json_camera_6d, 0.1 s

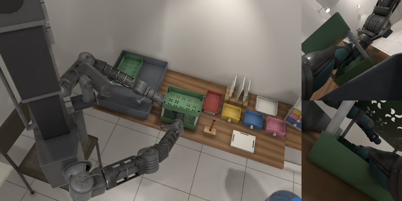R 174 100 1867, 10 16 98, 27 -95 13, 30, tips 55 104 75, 27 144 96, 5 154 102, -18 145 97. L 97 57 1826, 40 66 64, -87 5 48, 28, tips 55 -104 74, 26 -141 101, 4 -153 102, -18 -145 97. Base. Camera 1500, 6 -61 -79
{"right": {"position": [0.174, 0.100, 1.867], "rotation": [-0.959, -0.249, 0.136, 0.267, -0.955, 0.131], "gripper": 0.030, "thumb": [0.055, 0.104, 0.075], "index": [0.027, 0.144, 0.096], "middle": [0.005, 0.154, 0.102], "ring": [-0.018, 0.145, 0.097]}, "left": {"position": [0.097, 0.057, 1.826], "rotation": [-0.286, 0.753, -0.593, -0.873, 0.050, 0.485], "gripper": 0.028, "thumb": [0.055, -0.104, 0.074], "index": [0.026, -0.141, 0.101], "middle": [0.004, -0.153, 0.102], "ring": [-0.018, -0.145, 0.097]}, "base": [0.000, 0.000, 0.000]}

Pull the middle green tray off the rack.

{"right": {"position": [0.168, 0.114, 1.879], "rotation": [-0.959, -0.248, 0.137, 0.268, -0.951, 0.154], "gripper": 0.016, "thumb": [0.055, 0.104, 0.075], "index": [0.026, 0.135, 0.106], "middle": [0.005, 0.154, 0.102], "ring": [-0.018, 0.142, 0.100]}, "left": {"position": [0.095, 0.056, 1.825], "rotation": [-0.285, 0.753, -0.593, -0.874, 0.050, 0.484], "gripper": 0.028, "thumb": [0.055, -0.104, 0.075], "index": [0.027, -0.144, 0.097], "middle": [0.004, -0.153, 0.102], "ring": [-0.018, -0.145, 0.097]}, "base": [0.000, 0.000, 0.000]}
